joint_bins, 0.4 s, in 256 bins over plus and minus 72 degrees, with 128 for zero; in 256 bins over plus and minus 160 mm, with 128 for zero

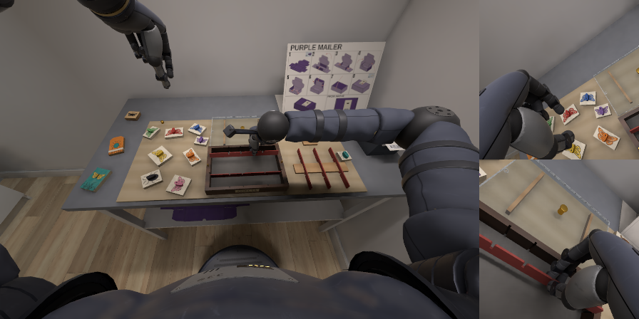R joints 83 37 -93 120 48 -83 88, 486 -81 65, -7 2 -100, 100 -1 -7, 0, tips 15 39 124, 23 52 126, 7 52 125, -10 43 56, -22 42 51. L joints 117 41 -80 113 85 -96 71, 480 129 348, 0 0 -100, -100 0 0, 14, tips 15 -26 124, 15 -66 126, 6 -44 74, -10 -40 66, -21 -39 60. Torso joints 623. Base. Camera 122 -5 524, 58 -4 -81, -6 -100 0

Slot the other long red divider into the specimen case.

125 128 124 137 110 121 140 0 128 128 128 128 128 128 128 128 128 128 128 128 128 128 128 128 128 128 128 128 128 128 37 128 128 128 128 128 128 128 128 128 128 128 128 128 128 128 128 128 128 128
